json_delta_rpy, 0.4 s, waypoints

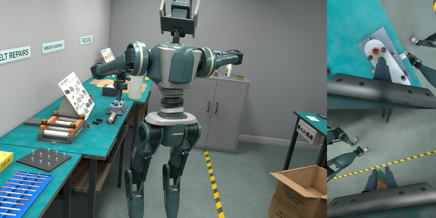R 336 -300 245, 1 0 -100, 87 -50 0, 22. L 522 138 75, 2 -1 -100, -95 -31 -1, 0. Base. Camera -1367 730 644, 85 -43 -30, -42 -90 12

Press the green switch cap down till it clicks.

{"right": {"position": {"x": 3.1, "y": 0.7, "z": -0.8}, "rotation": {"roll": 0.0, "pitch": 0.2, "yaw": 0.0}}, "left": {"position": {"x": -1.6, "y": 1.3, "z": -18.5}, "rotation": {"roll": 0.1, "pitch": 0.5, "yaw": 0.0}}, "base": {"forward": 0.1, "left": -0.1, "turn_left": 0.0}}
